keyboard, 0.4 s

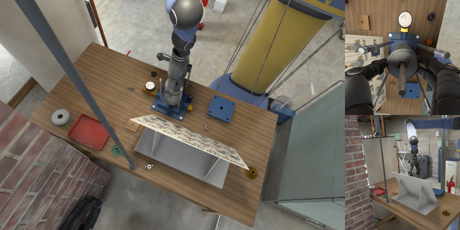R 51 728 477, -4 100 0, 40 2 92, 70, tips 0 -47 176, 15 46 177, -15 46 176. Base. Camera 900, 5 91 42, 100 -6 0

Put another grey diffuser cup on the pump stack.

> d1 f3 s1 x15 thumb 0 -1 0 index 0 2 0 middle 0 1 0
